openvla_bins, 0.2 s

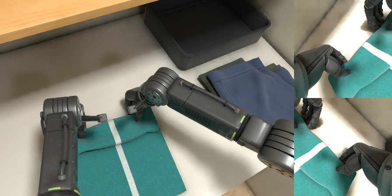R -39 48 819, -7 73 68, -54 -60 59, 18, tips 13 20 105, 18 50 106, 4 51 106, -11 50 103, -23 57 92. L -181 86 775, 2 70 71, 22 69 -69, 20, tips 13 -17 105, 18 -49 106, 3 -51 106, -10 -49 103, -24 -52 92. Base. Camera 737, 13 -53 -84

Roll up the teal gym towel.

128 128 128 128 128 128 0 128 129 128 128 124 128 128 126 128 128 125 128 128 125 128 128 128 128 128 128 128 8 128 128 128 128 130 128 128 130 127 128 131 128 129 130 128 128 128 128
